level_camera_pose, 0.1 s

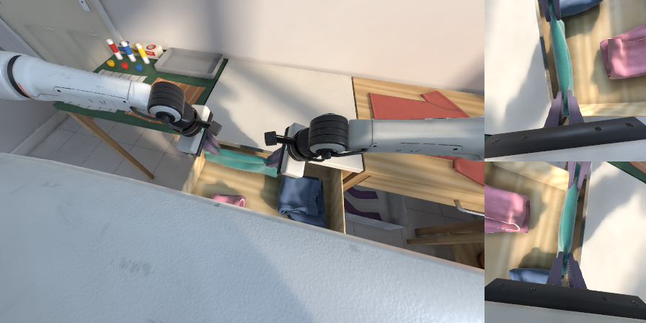R 97 469 268, -22 92 32, 24 -26 93, 12. L -94 468 316, 21 95 21, -24 26 -93, 11. Base. Head 14 60. Camera 1276, 0 87 50, 100 0 0
R524617317478592532524474593012 L476617329521595521476526407011 B500500500 E500500

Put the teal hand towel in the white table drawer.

R524619314478592533524472593004 L476619327521595523476528407006 E499499
